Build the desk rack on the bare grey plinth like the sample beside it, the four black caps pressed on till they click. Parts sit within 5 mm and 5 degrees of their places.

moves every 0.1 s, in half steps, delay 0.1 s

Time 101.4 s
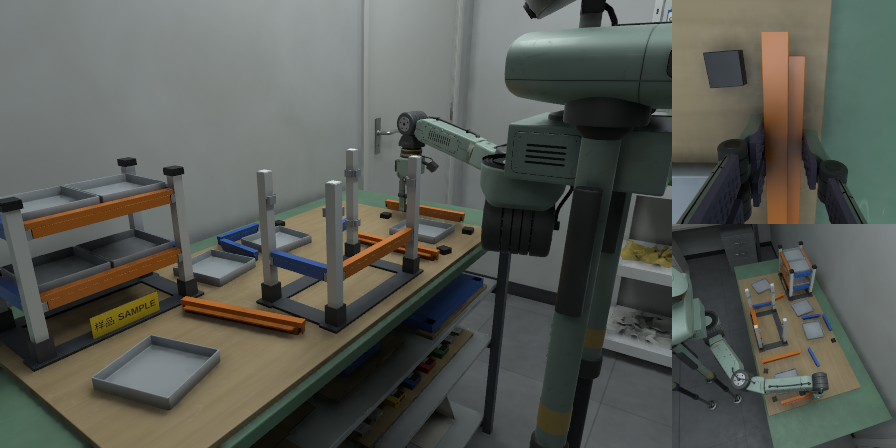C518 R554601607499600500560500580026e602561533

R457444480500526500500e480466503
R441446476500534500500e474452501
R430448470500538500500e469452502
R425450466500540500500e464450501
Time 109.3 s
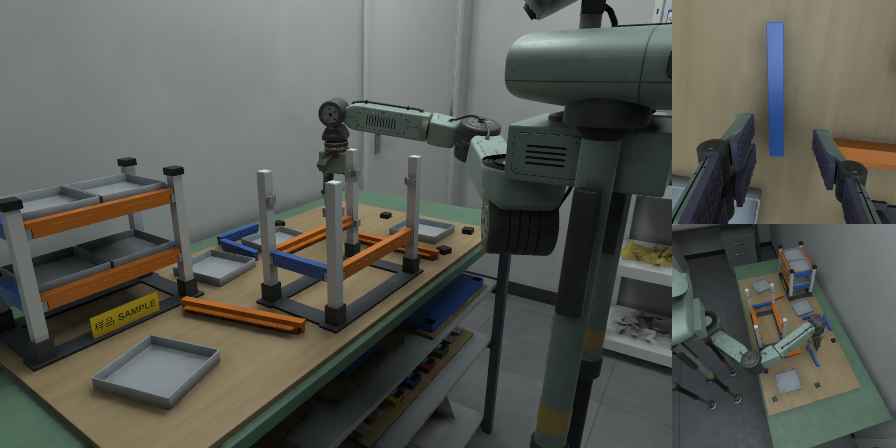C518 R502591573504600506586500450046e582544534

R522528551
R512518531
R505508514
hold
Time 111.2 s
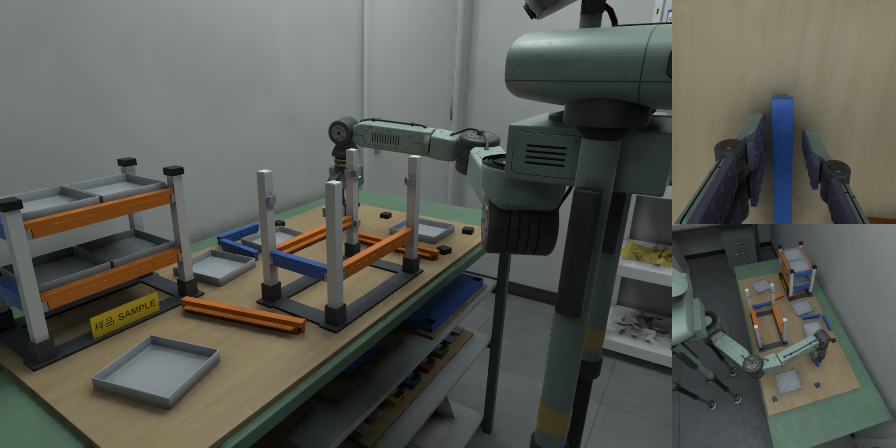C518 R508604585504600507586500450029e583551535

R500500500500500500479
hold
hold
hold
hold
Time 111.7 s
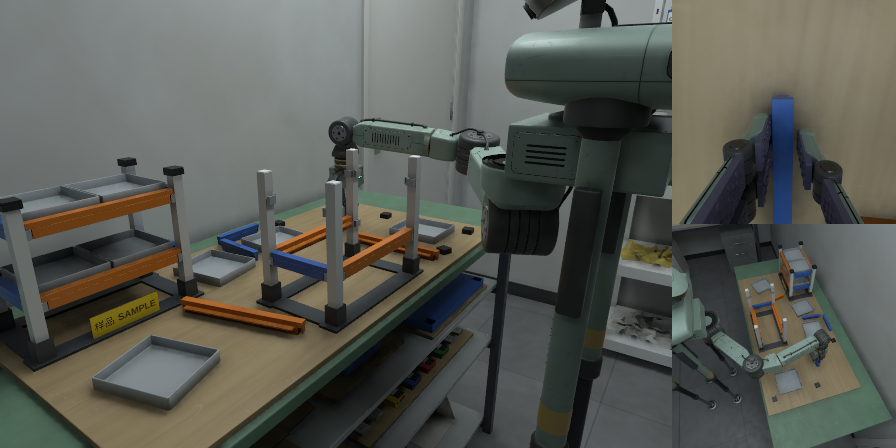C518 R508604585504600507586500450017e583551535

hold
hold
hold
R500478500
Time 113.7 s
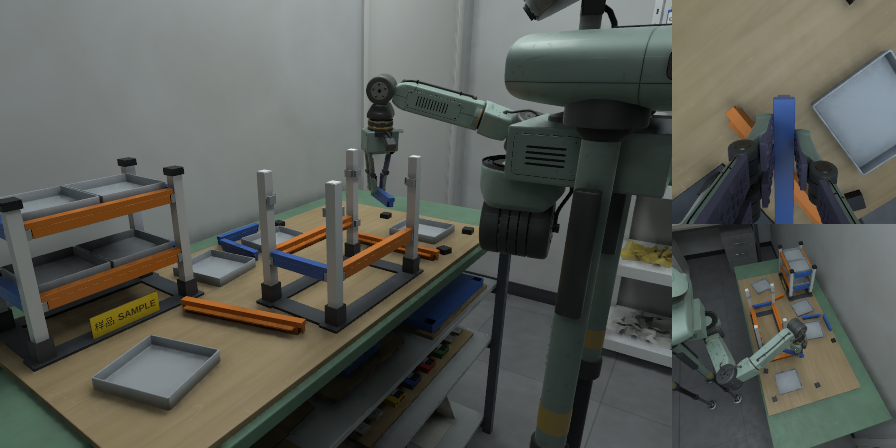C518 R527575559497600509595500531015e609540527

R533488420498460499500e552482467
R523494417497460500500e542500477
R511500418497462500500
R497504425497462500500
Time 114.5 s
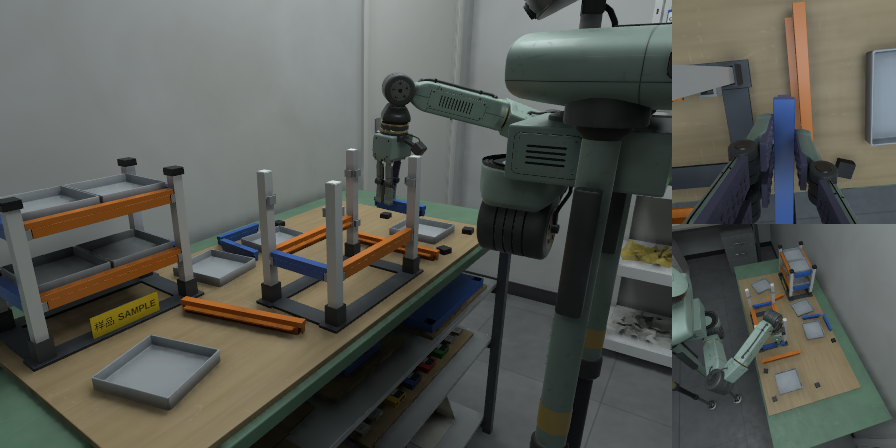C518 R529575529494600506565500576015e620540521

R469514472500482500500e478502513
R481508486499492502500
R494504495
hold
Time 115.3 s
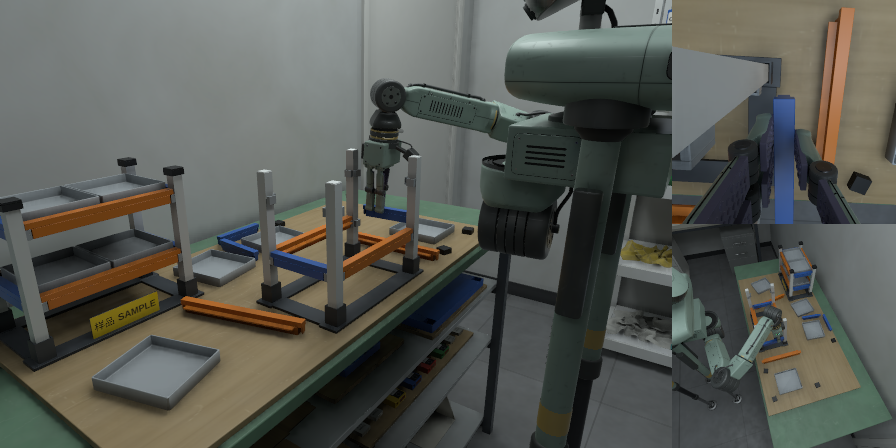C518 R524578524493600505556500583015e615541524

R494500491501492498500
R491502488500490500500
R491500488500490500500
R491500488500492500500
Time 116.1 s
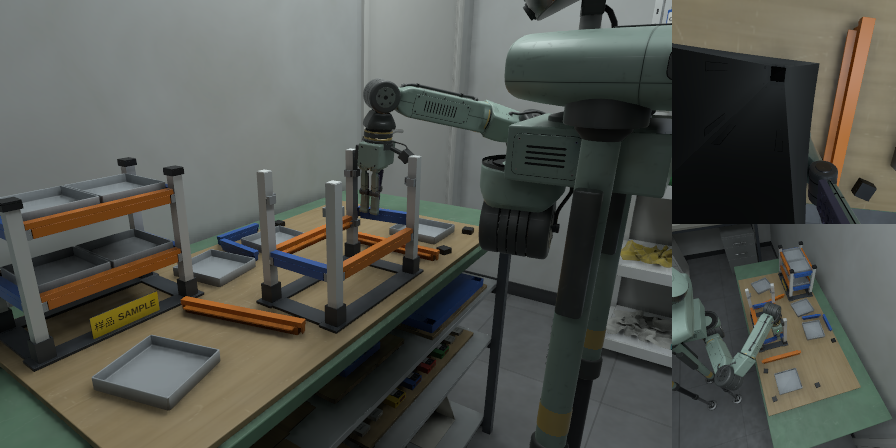C518 R519578520493600505552499585015e610540526

R492502487499514502500
R495504486499514502500
R498506493500510500500
R500508497
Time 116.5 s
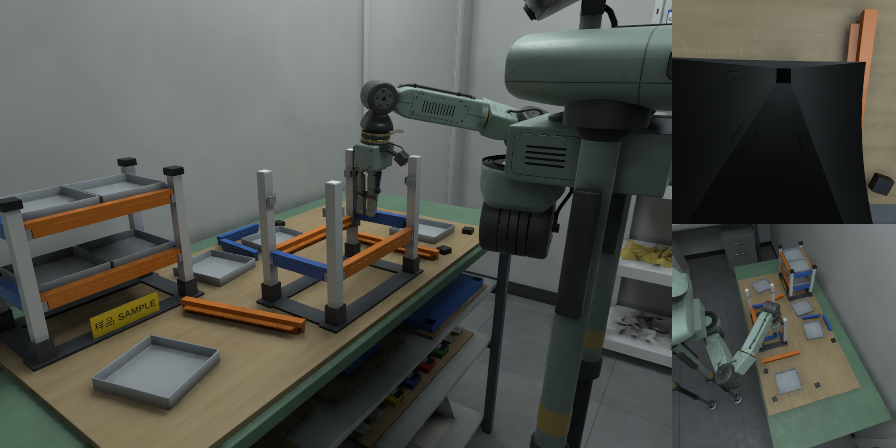C518 R518578518493600505559500581015e610539526

R500512500
R500516500e503502500
R500518500e503502500
R500518500
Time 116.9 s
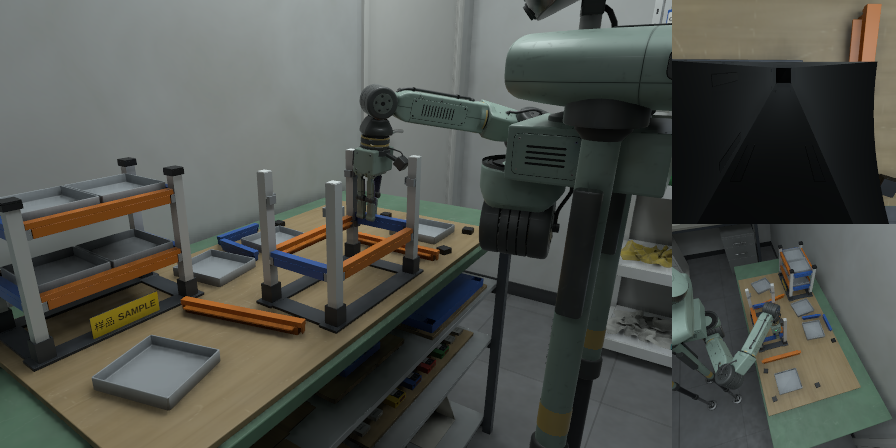C518 R518581518494600505560500580015e610539526

hold
hold
hold
R500500500500500500515
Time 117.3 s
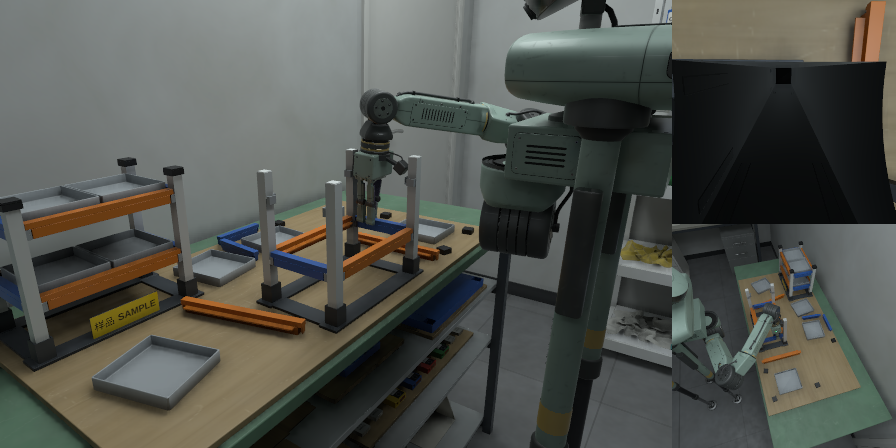C518 R518583518494600505560499580015e610540526

hold
hold
hold
hold
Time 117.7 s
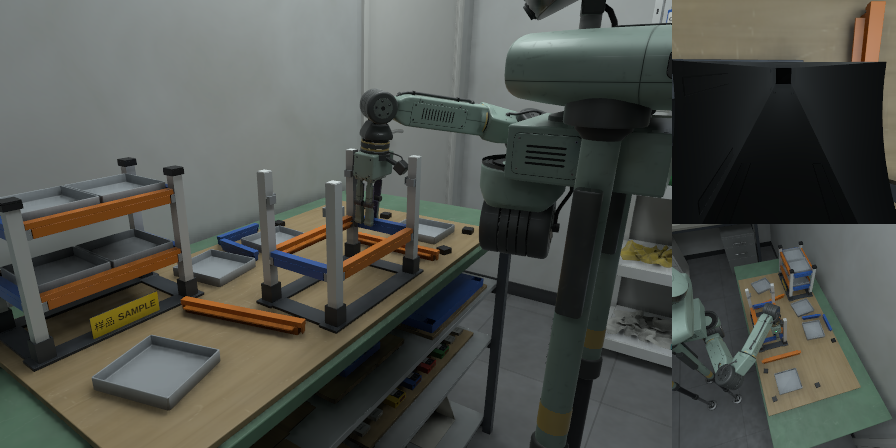C518 R518583518493600506560499580030e610540526

hold
R500490500
R500472500
R500456500
R500448500
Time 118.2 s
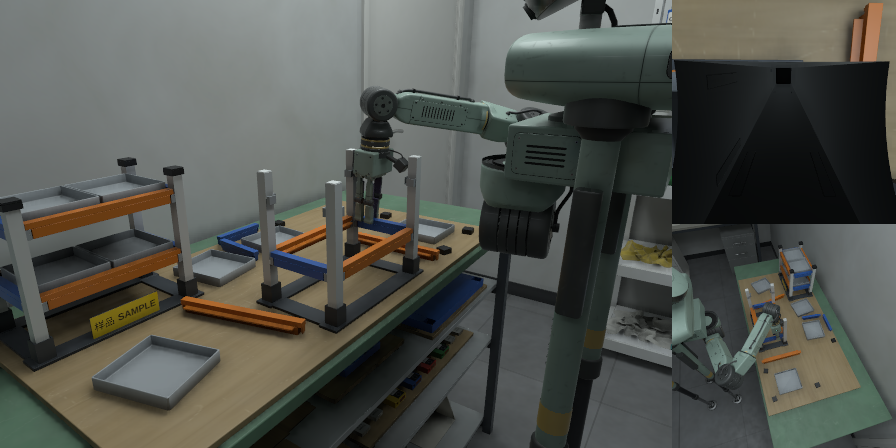C518 R518580518493600505560500580030e610539526

R503448500e497472490
R510456503
R526468509500500500503
R548480519498500499500
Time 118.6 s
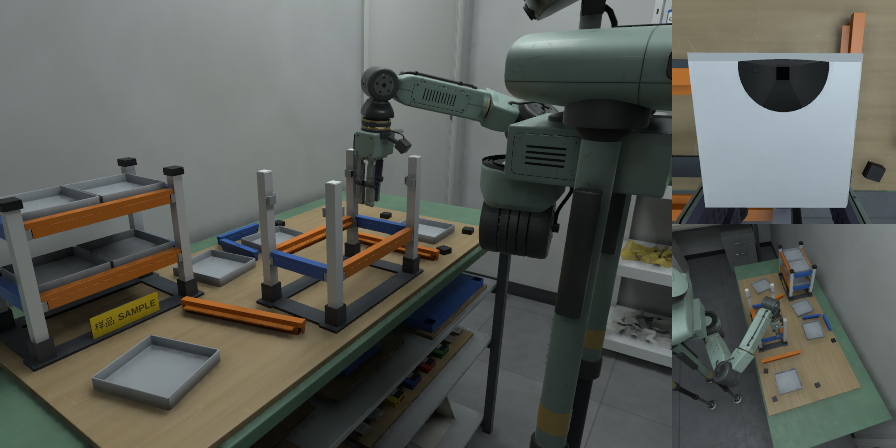C518 R519570518493600506560499580030e610534524

R570494530e564516475
R587502541e585504454
R586512552498500499500e580508453
R574524561498500496500e562504457
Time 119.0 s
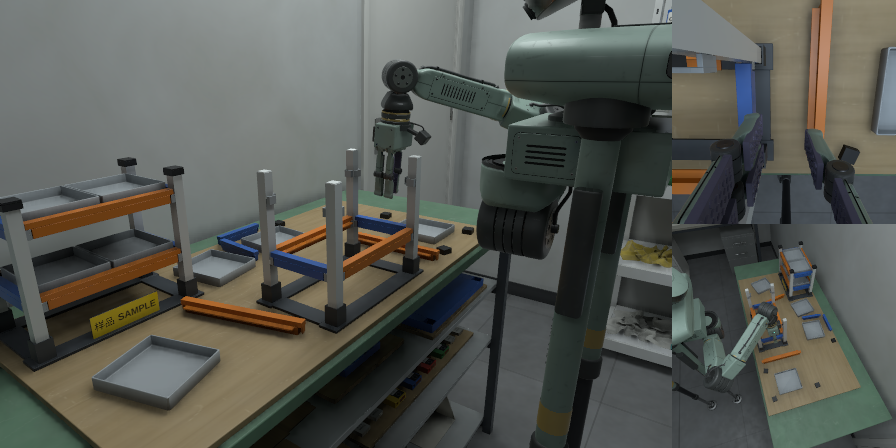C518 R532568524494600505560500580033e622536519

R559540572e545502466
R541550578498502496500e521512488
R526560582498502496500e503528510
R515570579496500495500e490534520
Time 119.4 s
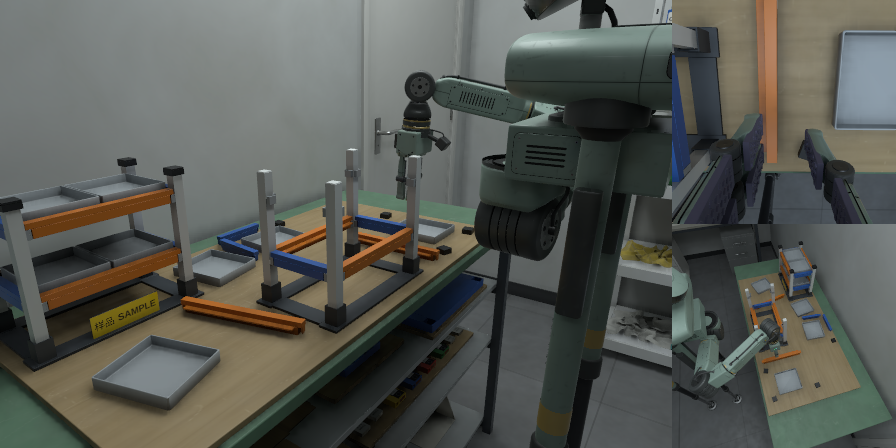C518 R545575538495600503560500580033e632538512

R513576572496500495500
R512576561498500496500
R509568544501500496500
R505554524
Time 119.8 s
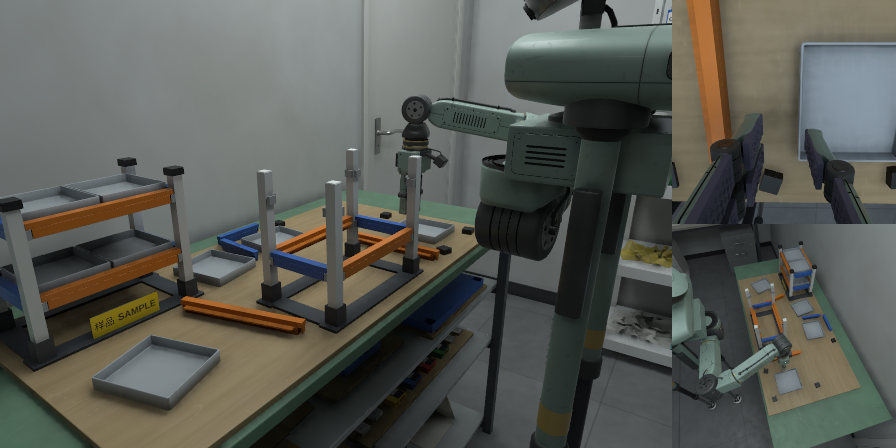C518 R548590552499600500560501580033e630546516

R501534508
R499516502
hold
hold
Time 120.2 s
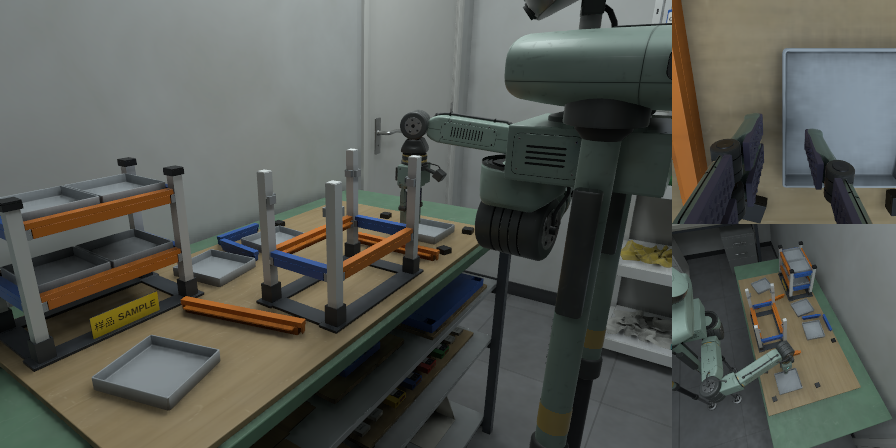C518 R549598556500600500560500580033e630550517

hold
R500518500500500500482e500502500
R499536502e502512501
R499542502e504518501
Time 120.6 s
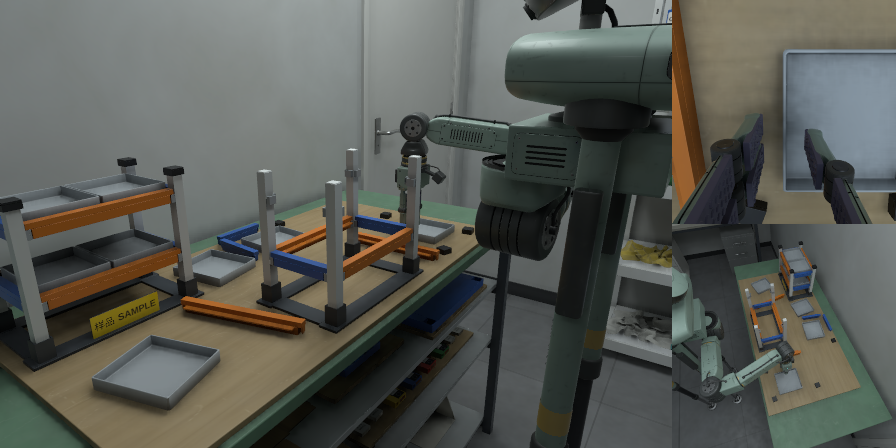C518 R549601556500600500560500580028e630551518

R500534500e502514501
R501518498
R500508500
hold
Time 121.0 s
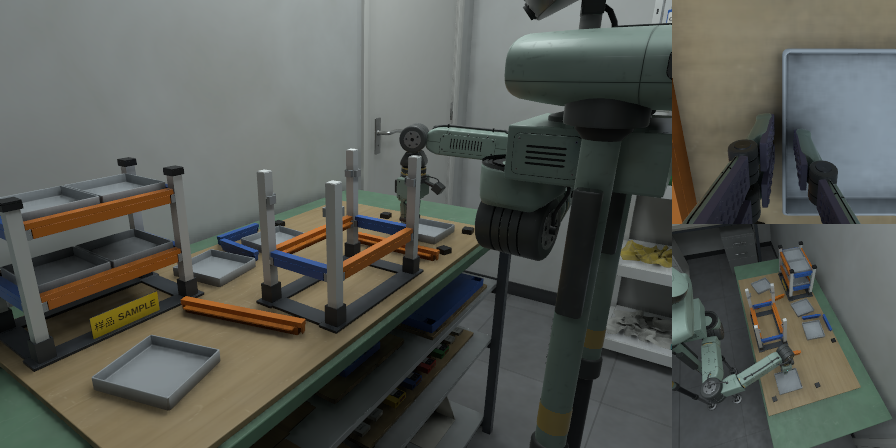C518 R549606556500600500560500580015e631553518

R500500500500500500485
hold
hold
hold
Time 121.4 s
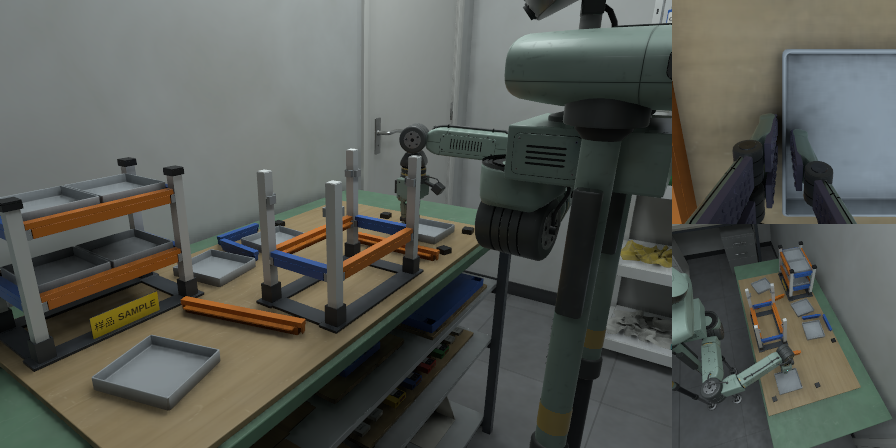C518 R549606556500600500560500580007e631553518

hold
hold
hold
hold
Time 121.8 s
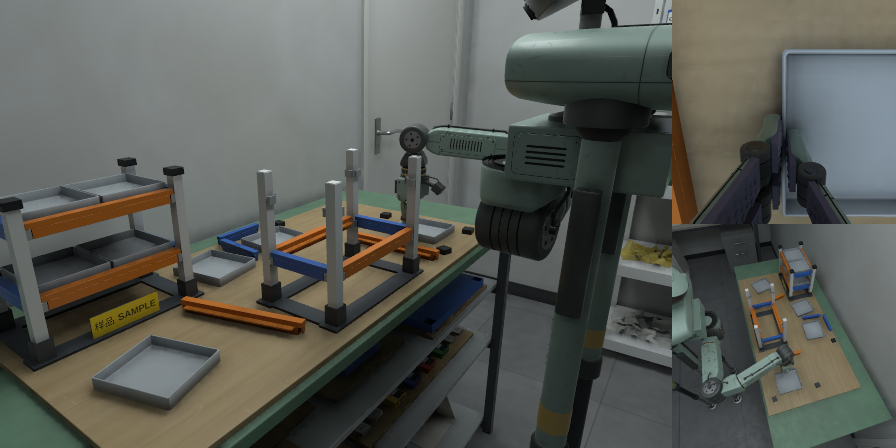C518 R549606556500600500560500580003e631553518

R500478500
R497456500
R486452502500500500500
R468464503
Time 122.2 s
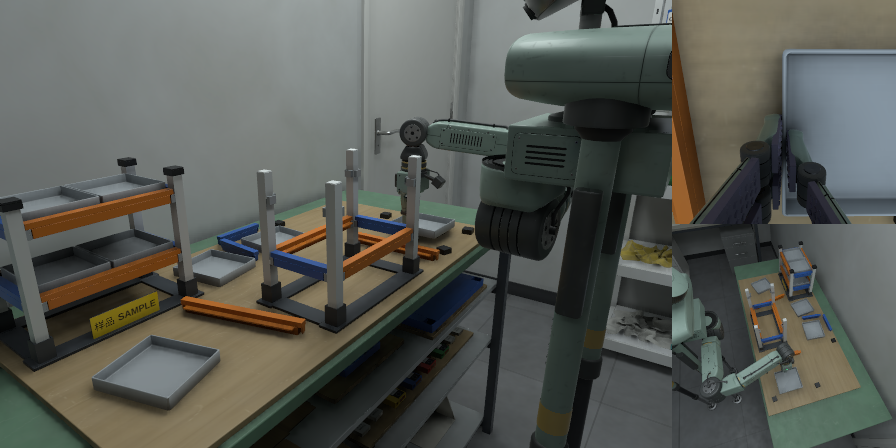C518 R549601556500600500560500580003e630551518

R438472506
R412476507e424476541
R394474505e408470543
R385474503e403474539
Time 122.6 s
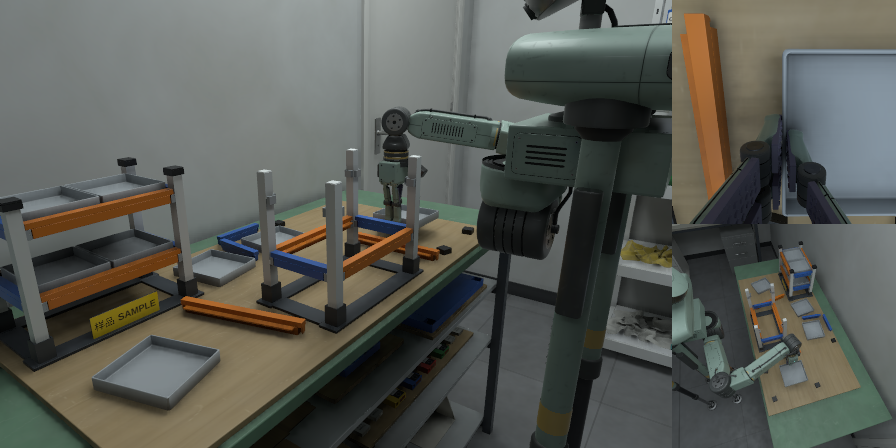C518 R532594557500600499560500580003e615546526

R384474498e398482536
R383472492e398482529
R385472486503500502500e403480519
R387472480e403480512
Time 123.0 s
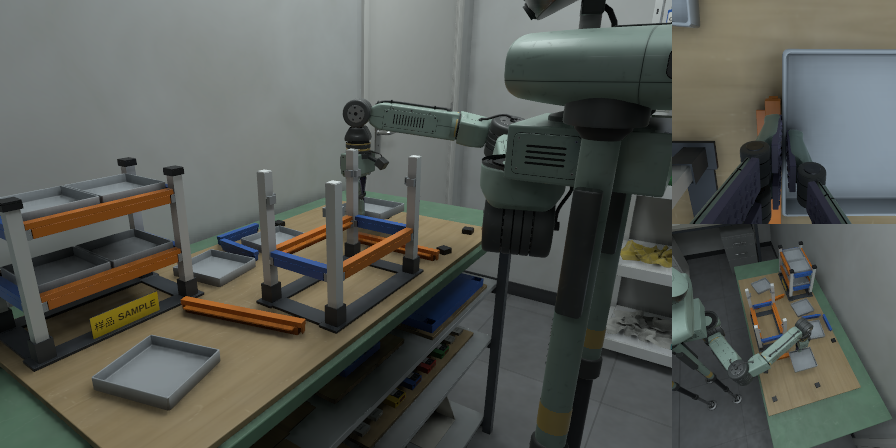C518 R511589556500600499560500580003e599543531

R392470471504500505500e407482507
R393468462504500505500e412482501
R400466450505500506500e420482497
R404466438505500506500e423480492
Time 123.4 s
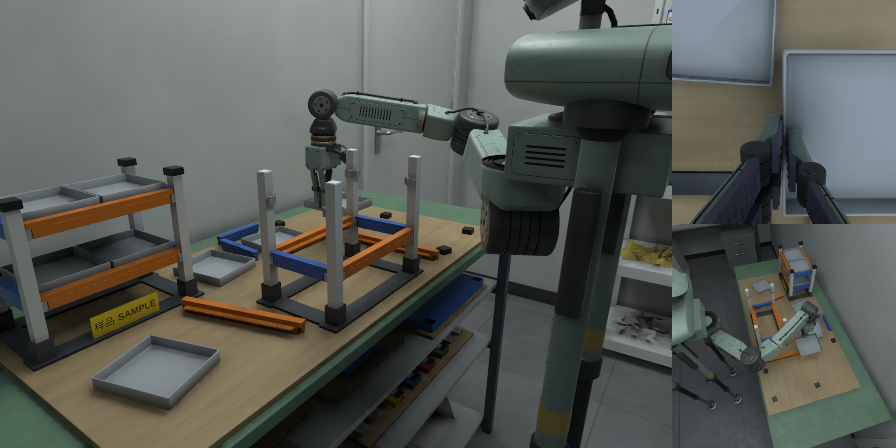C518 R486582548497600502560500580003e575538532

R415466426505500506500e434476488
R425464416505500506500e441476486
R441464406505500506500e455472484
R453464397505498506500e463470482
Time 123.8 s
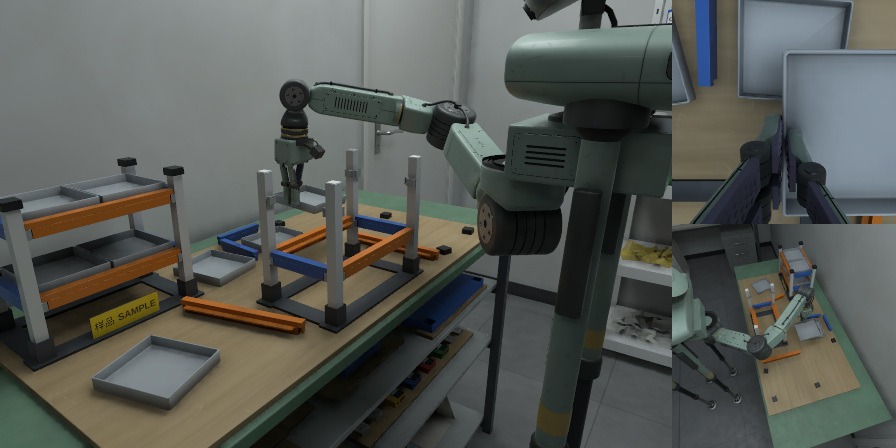C518 R471576534493600505560500580003e565535530

R469468392504498505500e473470482
R486470389502500504500e479476484
R510474387e485498496
R531478393e494502501
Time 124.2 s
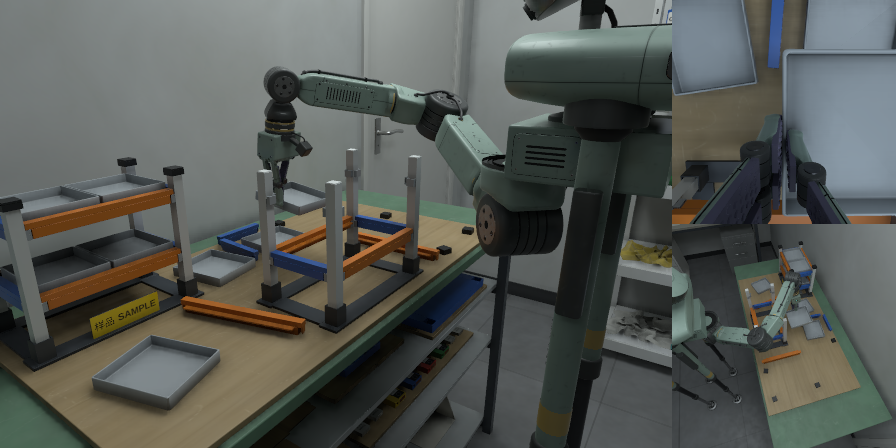C518 R466570511490599508560500580003e559529527

R556484402497500498500e514496501
R577492415495500494500e530490500
R594500425493498490500e544494505
R601506436491498488500e550498507
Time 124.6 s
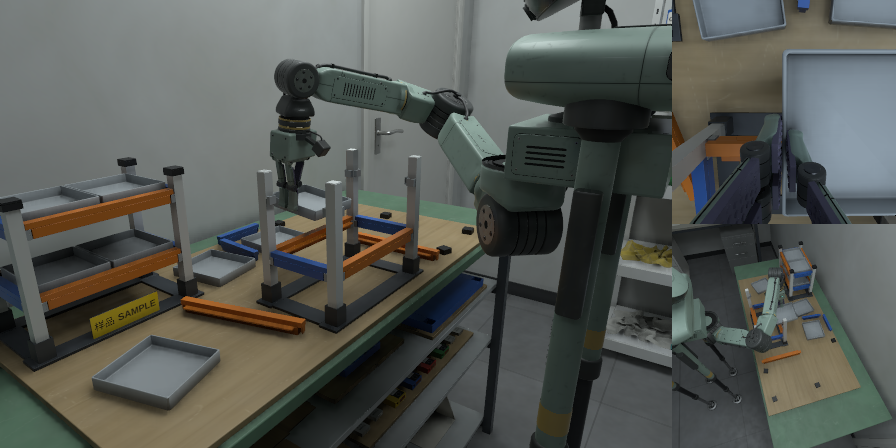C518 R478567492491599506560500580003e561528527

R601516449491500488500e554508511
R594526461493500490500e554514511
R571534476494500491500
R541532488496500492500
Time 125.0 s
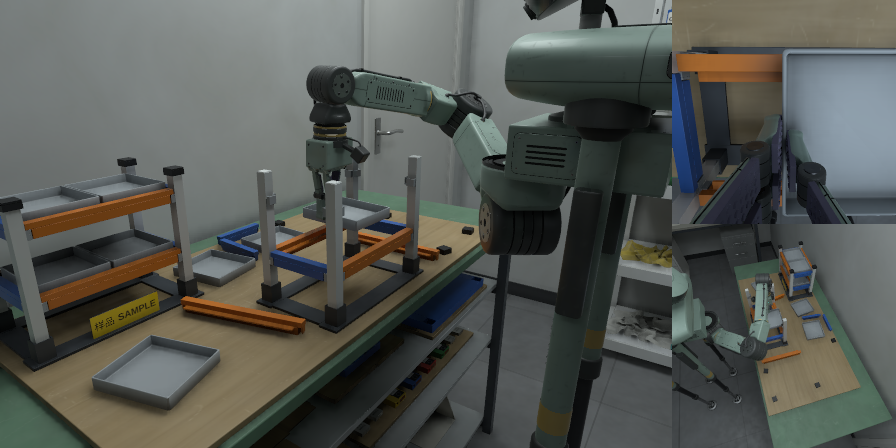C518 R498571482497600502560500580003e572529529

R520522497
hold
hold
hold
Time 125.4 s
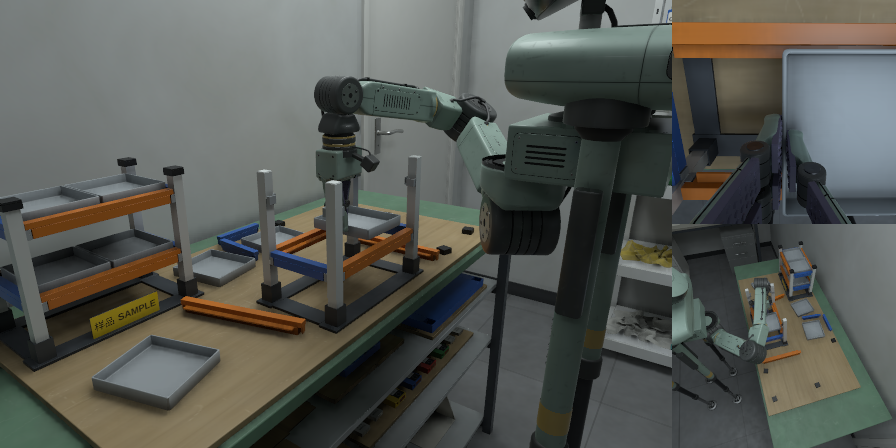C518 R501575481500600500560500580003e575531530

R504502505501500498500
R509502512
R512504517503500500500
R513506520
R511510516501500498500
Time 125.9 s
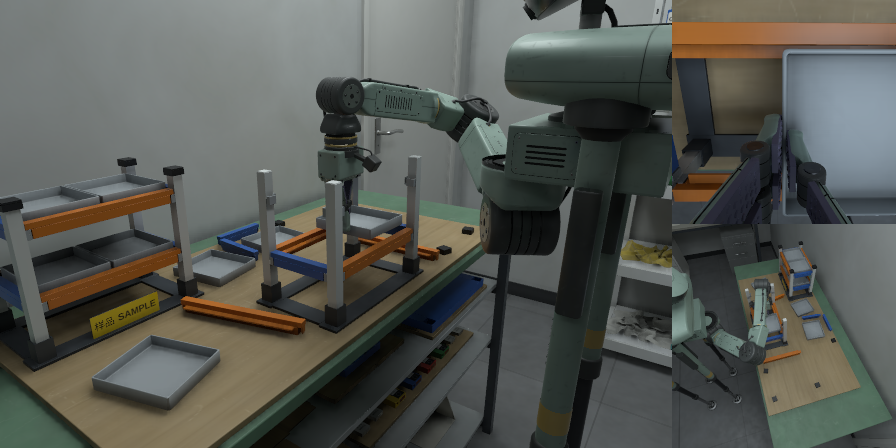C518 R503575483501600501560499580003e577532530

R507512510
R504514505
R502514501
R502516501
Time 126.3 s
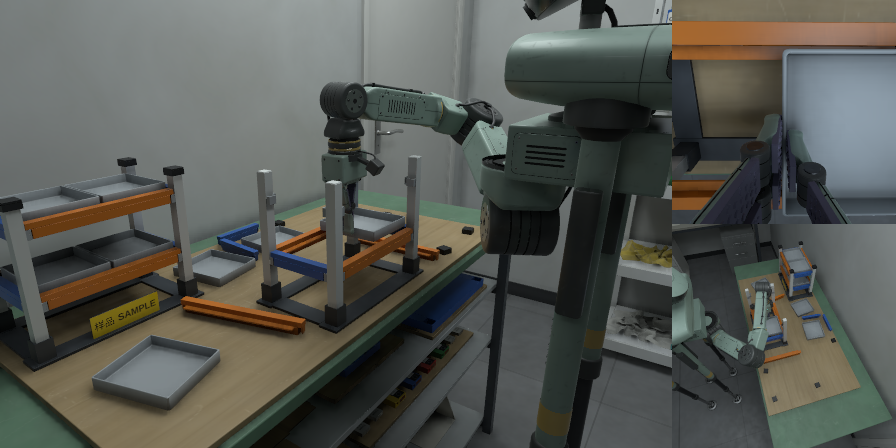C518 R504578485501600501560498580003e579535531

R500514500
R500510500
hold
hold
